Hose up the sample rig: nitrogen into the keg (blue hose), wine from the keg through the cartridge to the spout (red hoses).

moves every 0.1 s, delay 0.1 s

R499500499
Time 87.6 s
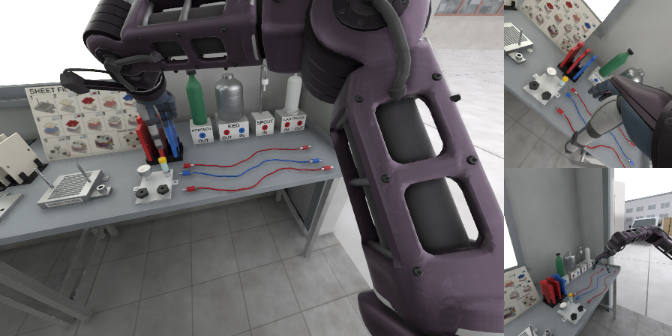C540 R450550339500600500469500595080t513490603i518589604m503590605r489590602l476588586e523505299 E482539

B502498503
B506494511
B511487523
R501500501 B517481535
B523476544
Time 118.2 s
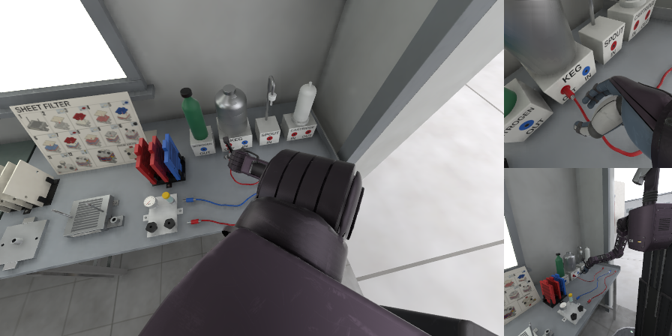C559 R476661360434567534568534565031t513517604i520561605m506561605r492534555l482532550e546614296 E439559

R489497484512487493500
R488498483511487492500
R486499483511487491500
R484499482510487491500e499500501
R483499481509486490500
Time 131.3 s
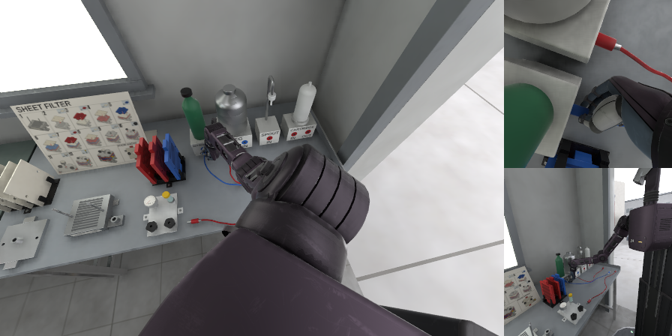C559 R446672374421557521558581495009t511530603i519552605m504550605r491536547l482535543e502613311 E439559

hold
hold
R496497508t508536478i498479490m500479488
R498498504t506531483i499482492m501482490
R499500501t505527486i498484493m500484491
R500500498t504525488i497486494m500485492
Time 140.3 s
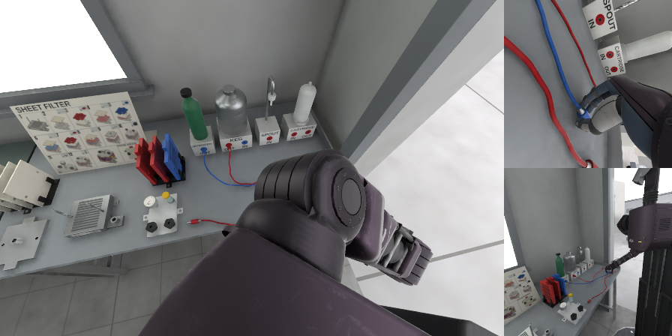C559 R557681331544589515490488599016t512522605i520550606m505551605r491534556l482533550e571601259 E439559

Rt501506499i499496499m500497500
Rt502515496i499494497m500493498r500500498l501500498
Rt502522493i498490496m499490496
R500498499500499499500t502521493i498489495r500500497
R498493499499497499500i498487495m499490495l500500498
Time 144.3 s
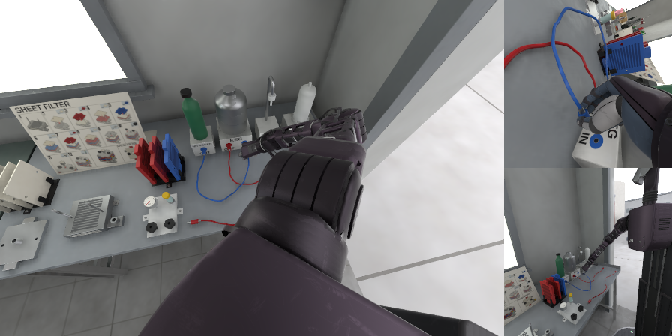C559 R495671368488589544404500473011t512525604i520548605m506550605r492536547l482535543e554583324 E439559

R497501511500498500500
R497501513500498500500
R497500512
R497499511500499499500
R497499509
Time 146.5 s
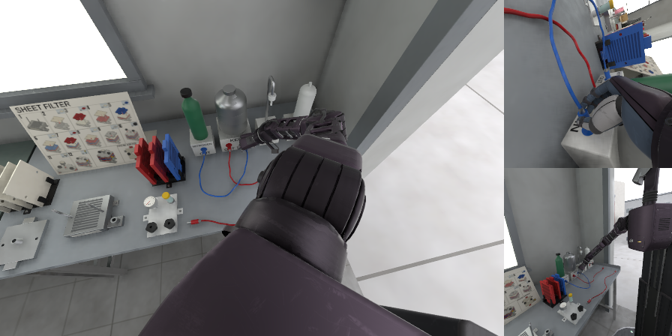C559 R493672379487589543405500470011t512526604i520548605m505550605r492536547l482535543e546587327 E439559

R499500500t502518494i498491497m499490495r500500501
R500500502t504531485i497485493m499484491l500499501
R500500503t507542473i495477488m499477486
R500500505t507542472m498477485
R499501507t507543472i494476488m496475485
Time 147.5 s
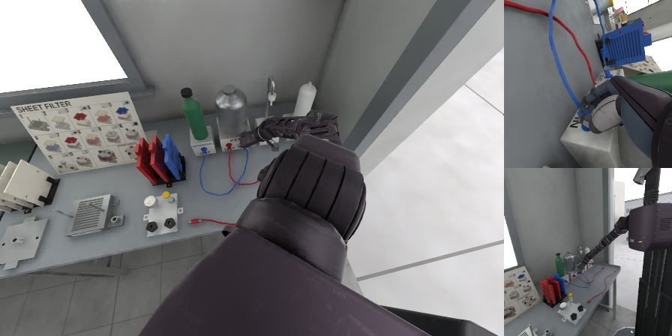C559 R493672382486590542405500469008t513529603i521548606m505550605r492536547l481535542e542589328 E439559

R500500515501501500500t507541472m498476486
R501500514
R501500515
R500501515
hold
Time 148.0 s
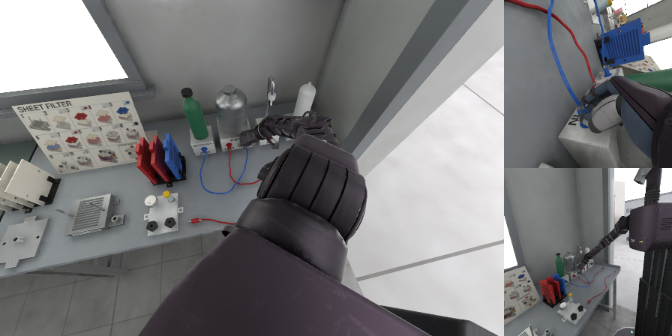C559 R493672385486590542405499469008t514530603i523550607m506552606r492536547l481535542e539591330 E439559

hold
R500501509t505537475i492474486m497476486
R499501504t504532482i493478489m498479489
R498501500t503528486i494480491m498481491
R498500497t503525488i495482492m499483492
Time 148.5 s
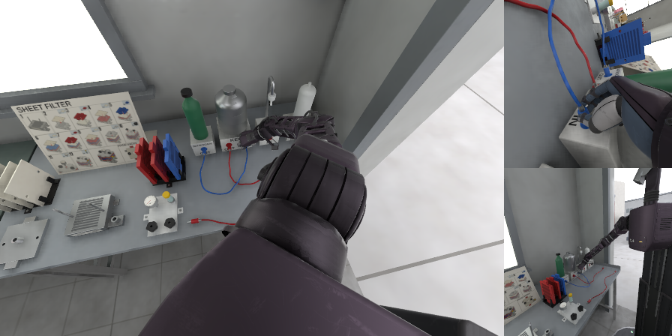C559 R493672383486589542405500469008t512529603i520549606m504551606r492536547l481535542e541590328 E439559

R498500497t504524489i497483493m500485493
R498500497t505523490i498485493
Rt503522491i496487495m498487494
Rt503523491i495486495m501485494
R499500497t503517495i496489496m501489496
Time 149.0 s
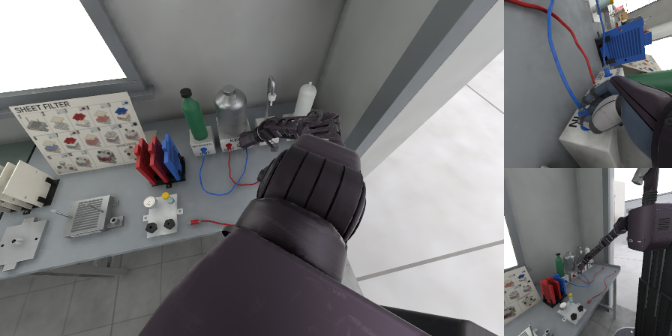C559 R493672381487589543404500470009t511527604i521548606m504550605r492536547l481535542e543589327 E439559

R499500497t503519494i497488496
Rt503520493m499489495
Rt503514496i498495498m500494497r500499501l501499502
R500500498t502502499i500505499m500504499r500498505
Rt501493500i500513500m500511500l501497505
R499499497t501491500i501514499m500511499l500498506
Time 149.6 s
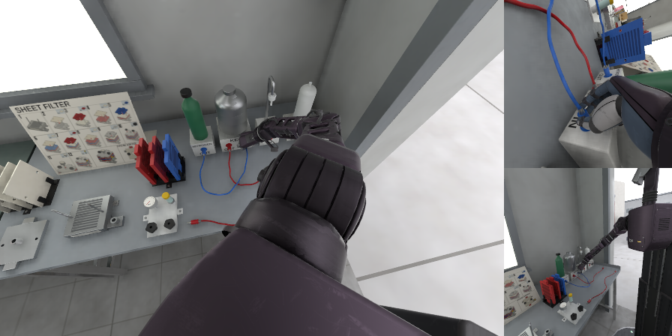C559 R493672381487589543404500470013t511525604i521550606m505552605r492534550l482534544e543588327 E439559

R500493493t501491500i499510500r500500502l500499504
R501487489499502501500t500496500m500503500r500500502l500500502
R499480481498505502500t500499500i499501500l500500501
R496477474496508503500t500501500r500500502
R492479471494512505500
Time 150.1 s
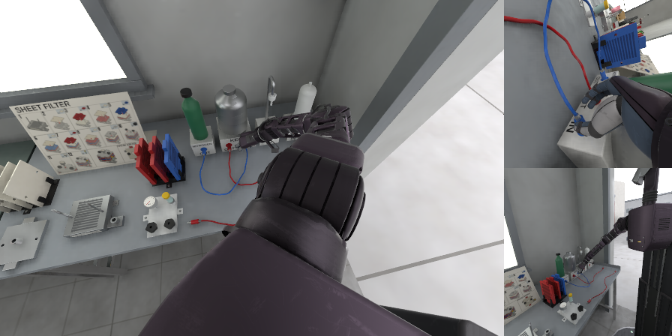C559 R493667376487590542404498474032t512516604i520562606m505561605r492534553l482533549e550582327 E439559

R489484472492515506500r500500502
R487488473492516506500
R486492475492515506500
R486495476492515507500
R485496475492516507500
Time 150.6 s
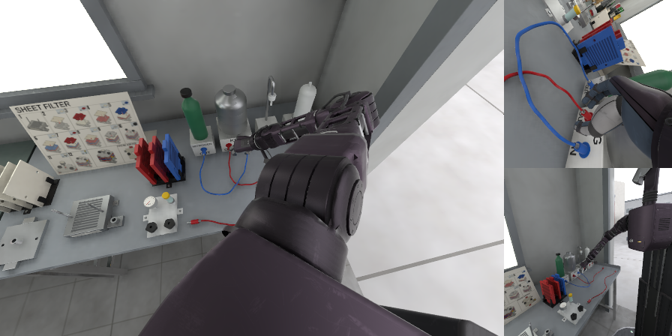C559 R488660362488593534401487500031t513517604i520562605m505561605r492534555l482533550e557575326 E439559

R485497474492516506500
R484497473492516506500e505514489
R484499472492516507500e504518487
R484500473493516507500e503522484
R484500472492516506500e502525481
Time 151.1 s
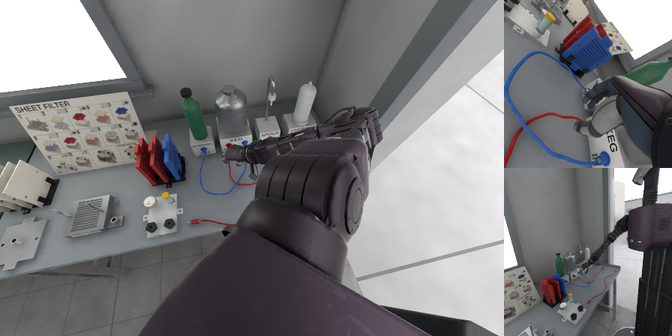C559 R480658349485596524408478531031t513517604i520562605m505561605r492534555l482533550e561581321 E439559

R483500472492516506500e501528478
R483501471492516506500
R483501472493515506500
R484501474493514506500
R486502476494513505500
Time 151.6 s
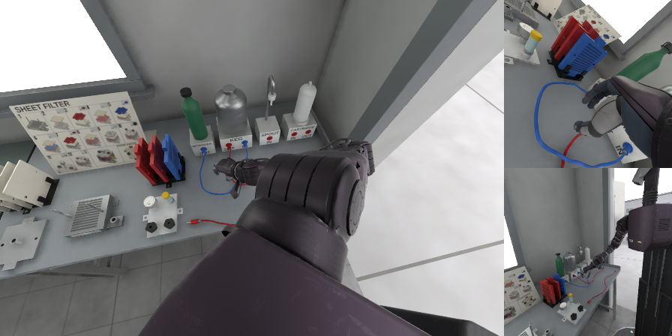C559 R471658334480597515424475560031t513517604i520562605m505561605r492534555l482533550e560596308 E439559

R489502481495510504500
R492501486496507503500
R495501493
hold
R499500500500500500500
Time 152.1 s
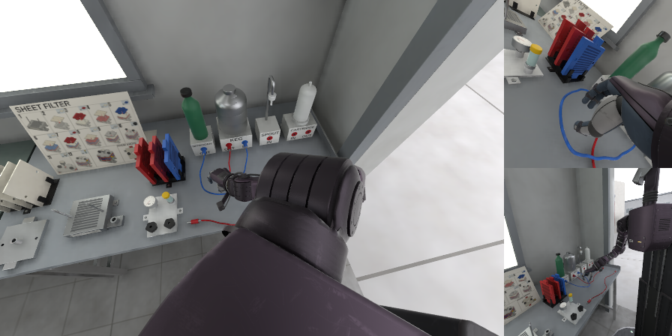C559 R466659325475596511437476573031t513517604i520562605m505561605r492534555l482533550e558606298 E439559

hold
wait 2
R500500499
Re501500503
Re502503505
R499499499e502507507
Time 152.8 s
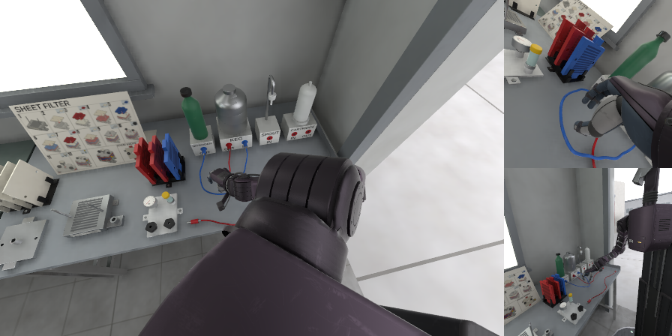C559 R466658325475596511437476573031t513517604i520562605m505561605r492534555l482533550e558605298 E439559

Re503509508
Re503511509
Re503512509
Re502512509
R499500500e502511509
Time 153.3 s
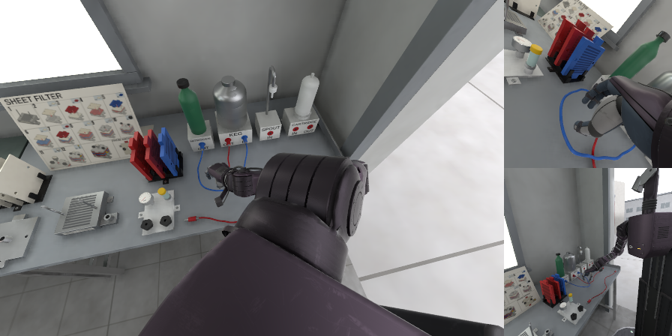C559 R466649325475596511437476574031t513517604i520562605m505561605r492534555l482533550e559601302 E439559

Re502511509
Re501510508
Re501508506
R499500499e500506504
R499501499e500504503
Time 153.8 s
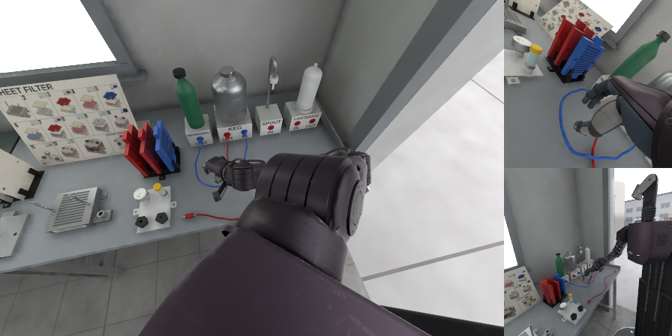C559 R466640325475596511437476573031t513517604i520562605m505561605r492534555l482533550e560598306 E439559

Re500501501
hold
hold
hold
R496501495499503501500
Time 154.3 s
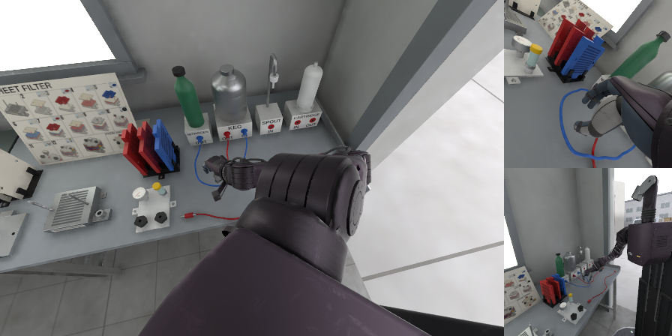C559 R466640325475596511437476573031t513517604i520562605m505561605r492534555l482533550e560598306 E439559

R493502489497506502500
R490504483496509503500
R488505478495511504500
R485506474493513506500
R483506471492515506500e478529461
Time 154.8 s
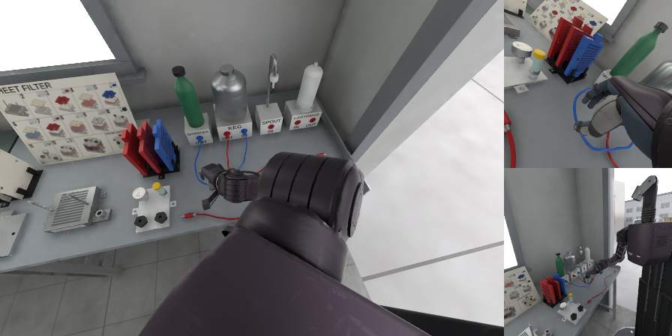C559 R462641318471595508449478583031t513517604i520562605m505561605r492534555l482533550e556608297 E439559

R483508471492516506500e476527454
R483510471493516506500e476524443
R485511473493514505500e478518447
R487510476494512505500e482510465
R490509483496509504500e488505479
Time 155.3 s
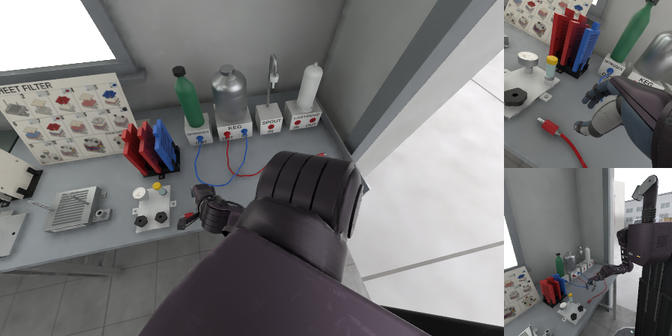C559 R454646303463593504476487596031t513517604i520562605m505561605r492534556l482533550e543621272 E439559

R493507488497506502500e491503485
R496504493498503501500e495501492
hold
hold
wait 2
R495506499
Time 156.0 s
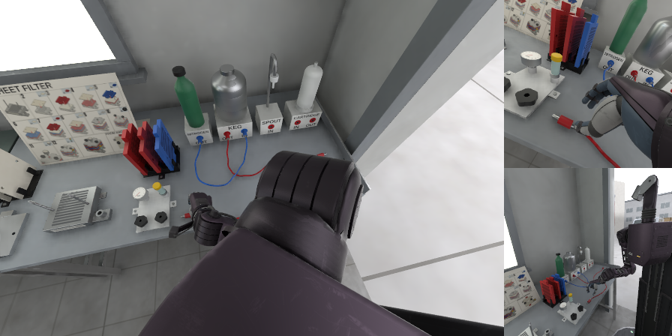C559 R451648299460592503484490598031t513517604i520562605m505561605r492534556l482533550e539623265 E439559

R492514498
R490520497500499500500
R490524497
R493522498
R496518499e498501508
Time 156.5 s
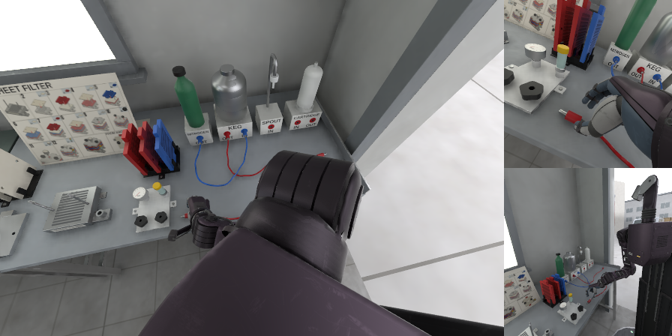C559 R448656298460592503484490598031t513517604i520562605m505561605r492534556l482533550e537623264 E439559

R498511500e501500514
R499507500e501500512
Re501500506
hold
hold
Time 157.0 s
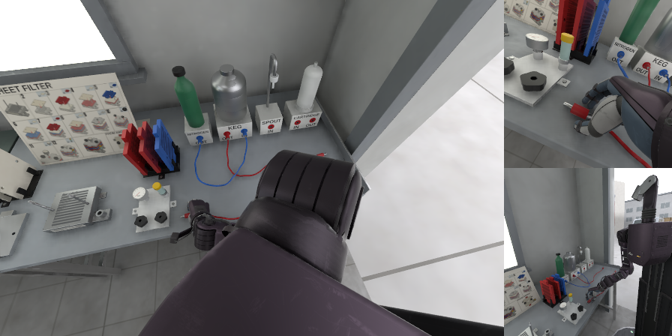C559 R447661298460591503484490598030t513518604i520562605m505561605r492534556l482533550e536623268 E439559

R499502500t499504500i500495500m500495500
hold
Ri500495500m500495500
Rt499504500i500494500m500495500
Rt499504500i500495500m500495500
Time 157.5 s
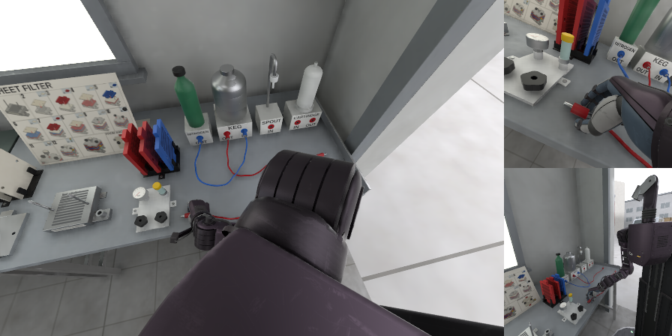C559 R447661298460591503483490598022t514521604i520556605m505556605r492534556l482533550e536623269 E439559

Rt499504500i500494500m500495500
Rt499504500i500494500m500495500
Rt499499500i500499500m500495500
Rm500494500
Rt500507498i499495498m500497498
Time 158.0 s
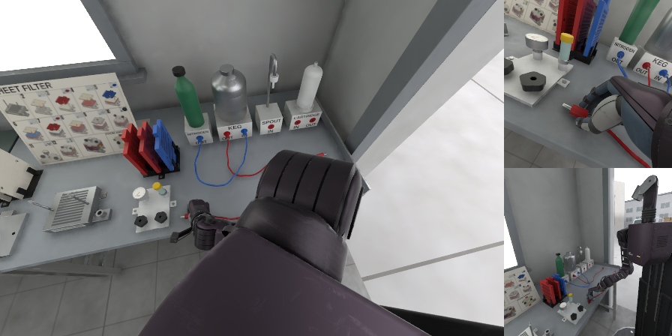C559 R447661298460591503484489598015t513523605i520551606m505551606r492534556l482533550e536623269 E439559

Rt501516496i499491497m499495497r500500498l501501498
Rt502523492i498488496m499492495
R500501499t502523492m499491496r500500497
R501496501499501500500t502521492l500500498
R503491503498503501500r500500498
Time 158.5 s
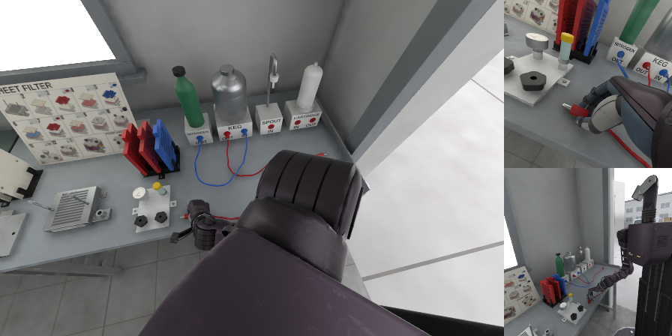C559 R447661298460591503484490598012t513525604i520550606m505550605r492534553l482533548e537623268 E439559

R507483507497506502500t501518494i498489496m500492497r500500498l500500498
R511477511495508504500t501514496i498491497m500494497r500500498l500500498
R517477517492511505500r500500498
R522480522491513506500r500500498l500501498e514495505
R525485525491514506500r500500498e516494507
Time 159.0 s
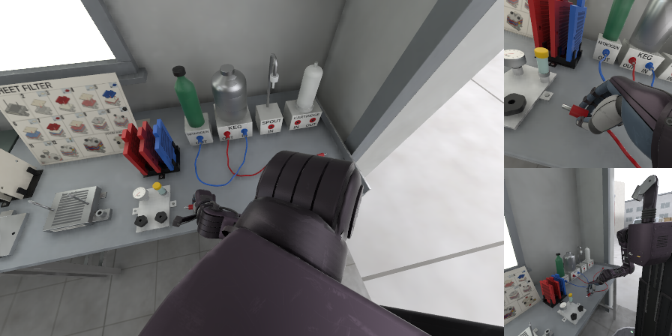C559 R453652304454589500498499600012t513525604i520549606m505550605r492534550l482533545e540622268 E439559

R527489526491514506500
R527491527490514506500
R528493528490514506500t502516495r499501499l500501499
R529495528490515506500e516492506
R528496527491514506500e515491507
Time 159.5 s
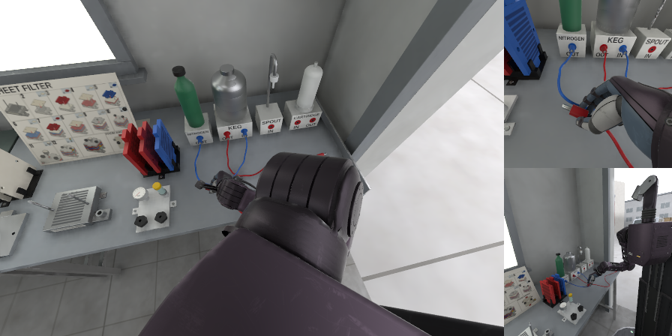C559 R468646319443582498523518596012t513524604i520549606m505550605r492534548l482535543e548619271 E439559

R528497528491514506500e514492507
R529498529491515506500m500494498r500501499e513492506
R529499529491515506500
R529499528490514506500
R529500528490514506500e512491511
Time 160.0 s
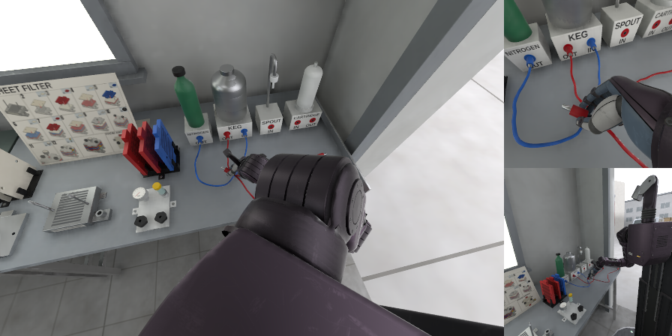C559 R483645334434575500543538582012t513525604i520549606m505550605r491535547l482535543e556615274 E439559

R529500528491514506500e518484519
R528501528491514505500e522479524
R528501528490514505500e517481520
R528501528490515506500e513484516
R528502527491515506500t502517495i499490497r500501500e513483516
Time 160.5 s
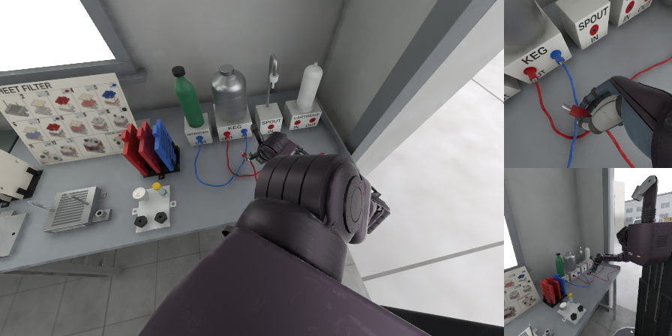C559 R498645349426567505556557560012t513525604i520549606m505550605r491535547l482535543e564607283 E439559

R528503528491514506500t502519494i498489496m500493497e509486516
R527504528490514506500t502516495i498490496e503492513
R526505527490514506500e499497512
R526507526491514506500t503518494i498490496e497498513
R526509526491514506500t503520493i498489496m499492496
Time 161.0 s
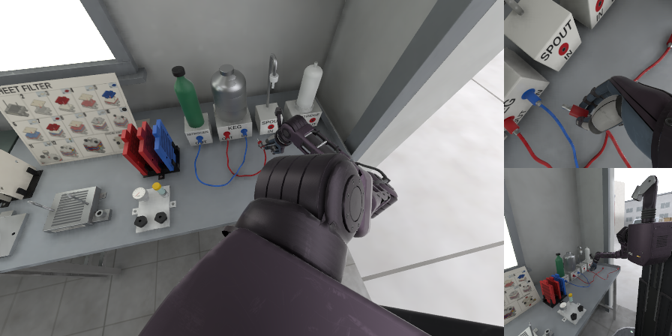C559 R513647364421560514560573533012t513525604i520549606m505550605r491536547l482535543e567601290 E439559

R525510525491514506500t503521492i498488495m499491495
R521511522491513505500m499491496
R517510519493511504500
R512508513495508502500
R507505508497505501500t502517494m501494497
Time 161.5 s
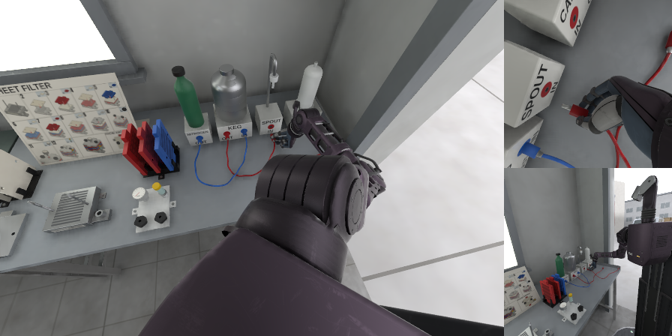C559 R525652377419554523557582506011t513526604i521550606m504549605r491536547l482535543e563601298 E439559

R503503503t502514496i497490496m501496498
R500501501500501500500
hold
R499499499500500500500
hold
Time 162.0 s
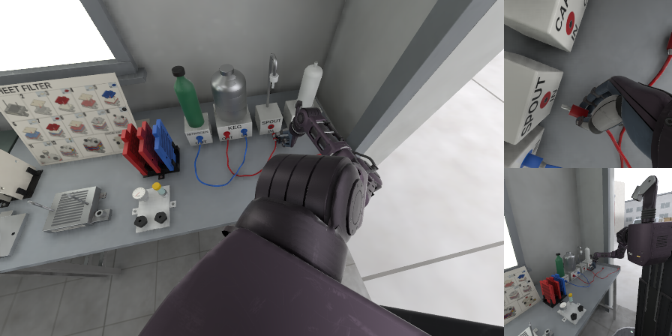C559 R526653378420554525557582504012t513525605i519549605m505550605r491536547l482535543e563601299 E439559

R499500500499500500500
R498500504498499500500e498494510
R497499508496498499500e498490517
R497499509495497499500e497488521
R497499509495498499500e495489520
R497498508e494492515
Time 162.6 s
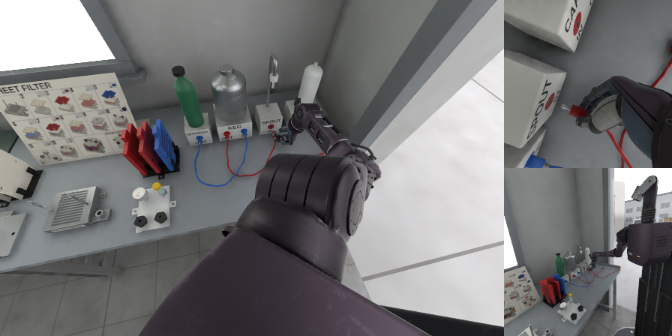C559 R526653381419556519557582501012t513525605i519549605m505550605r491536547l482535543e561596307 E439559

R497498507
R498499505
hold
R499500501
hold
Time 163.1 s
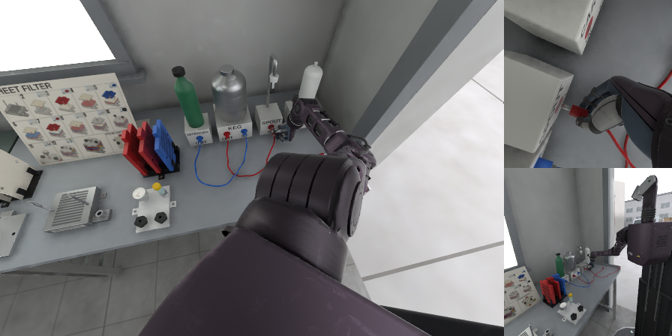C559 R525654384419556518557582500012t513525605i519549605m505550605r491536547l482535543e560595310 E439559

hold
R499499499
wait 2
R499499499
R499499500
R498499501
R498499502
R498499503
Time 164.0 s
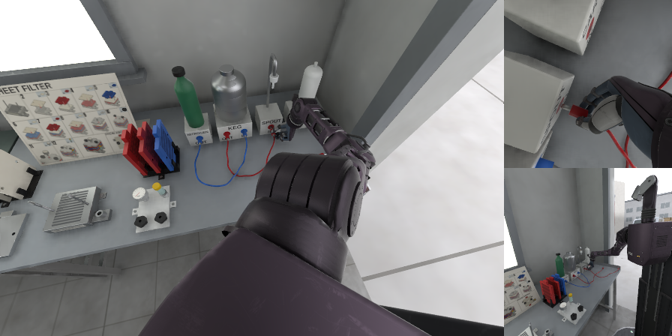C559 R525653384419556518557582500012t513525605i519549605m505550605r491536547l482535543e559595310 E439559

R498499504
R498499504
hold
Rt503518494i499490496m500495498
Rt504520493i499489496m500494498
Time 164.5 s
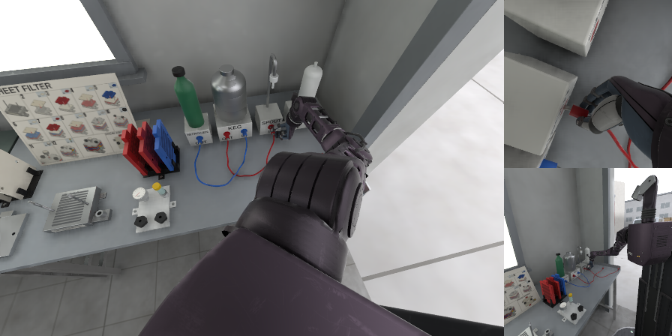C559 R524653386419557518557582499012t513525605i519549605m505550605r491536547l482535543e558595312 E439559

Rt504521492i498488495m499493497
Ri497487495m499492497
Rt505526488i496484493m499489495
R497499502t507539477i495477488m500482490
R497498503t508543471i495474485m500480488
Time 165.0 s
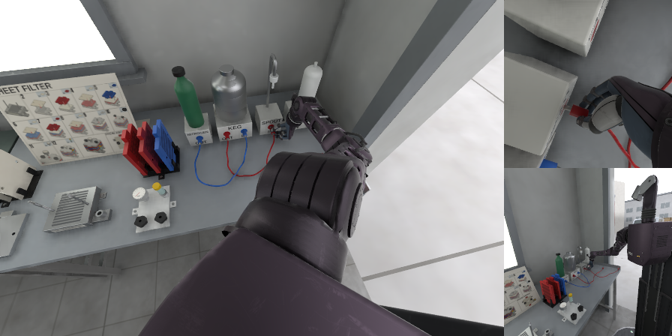C559 R524653386419557518557582499011t513526604i520550605m504550605r491536547l482535543e558595312 E439559

R496498505t509543471i495472485m500479488
R495498507
R494497509i494472484
R494497509
R494497510
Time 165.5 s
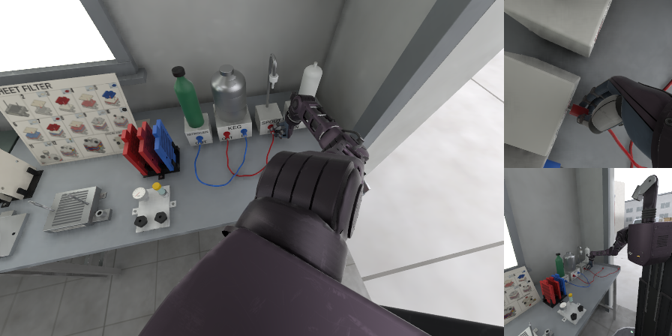C559 R523653388420557517558582499009t513528604i521550606m505549605r491536547l482535543e556595315 E439559

R493496512
R492496514t507542471i494473486m499477486
R491496514
R492496511
hold
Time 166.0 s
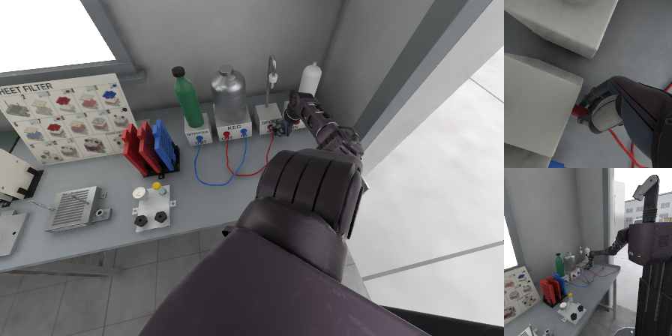C559 R523653391420557517558581498009t512528603i520551606m504549605r491536547l482535543e553594318 E439559

hold
R494498507t507539475i495474487m500479487
R496499503t506534481i495477490m500482490
R497500500t505530485i496480491m500484492
R498500498t504527487i496481492m500486493
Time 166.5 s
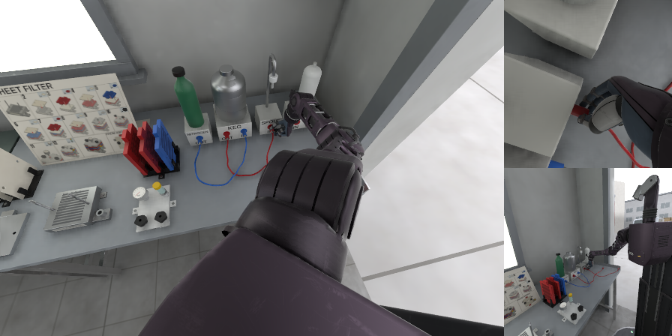C559 R523653390420557517558582498009t513528604i521550606m505549605r491536547l482535543e555594316 E439559

R498500499t501526489i495484493m498488494
R498500500t499525490i494485494m496489494
R498500499t500524490m498490495
Rt500523491i496486495
Rt501522491m500491496
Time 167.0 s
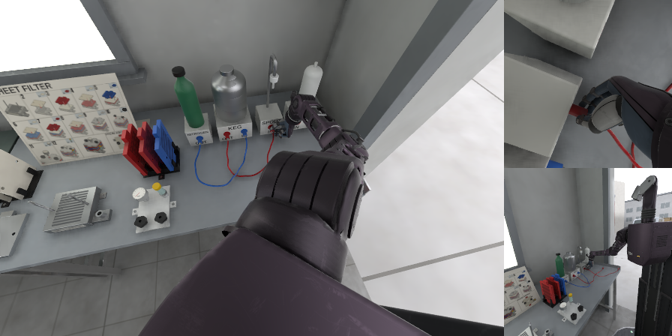C559 R524653388419556518557582499010t514527604i521550606m504549605r491536547l482535543e556595314 E439559

Ri497486495
Rt500517494i497490496m500493497
Rt500506499i499496499m500498499
R498500499t500499500i500501500m500501500
R499500499t500497500i500503500m500503500
R500499498t500496500i500505500m500505500
R505496495502499500500t499490500i499513499m500512500r500498502l500498502
R511492492505499500500t499493500i499509499m500510500r500497503l500499502
